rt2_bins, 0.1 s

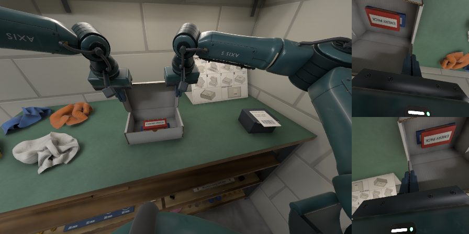R 546 -116 1029, 43 0 -90, -2 100 -1, 2. L 551 104 1030, 43 -2 -90, 7 100 1, 2. Base. Camera 114 -17 1245, 78 -16 -61, -20 -98 0

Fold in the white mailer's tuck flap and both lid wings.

0 126 130 127 129 122 119 255 126 127 127 128 123 136 255 128 128 128
